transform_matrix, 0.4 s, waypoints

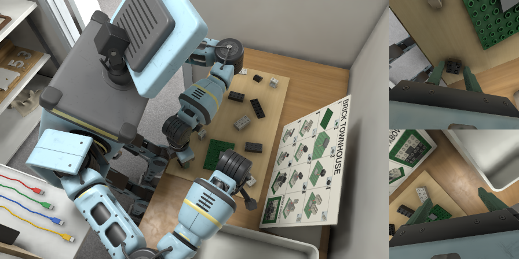R 488 -184 124, -1 0 -100, -52 -85 1, 110. L 302 -57 37, 0 0 -100, 69 -73 0, 46. Base. Camera 490 -487 986, -16 51 -85, 97 23 -4
right matrix: 0.852 -0.524 -0.008 0.488 -0.524 -0.852 -0.005 -0.184 -0.005 0.009 -1.000 0.124; gripper: 0.110
left matrix: 0.726 0.687 0.003 0.302 0.687 -0.726 0.001 -0.057 0.003 0.002 -1.000 0.037; gripper: 0.046
base: 0.000 0.000 0.000

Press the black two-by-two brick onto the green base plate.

right matrix: 0.852 -0.524 -0.008 0.488 -0.524 -0.852 -0.005 -0.184 -0.005 0.008 -1.000 0.124
left matrix: 0.726 0.687 0.004 0.302 0.687 -0.726 0.000 -0.057 0.003 0.003 -1.000 0.029; gripper: 0.006
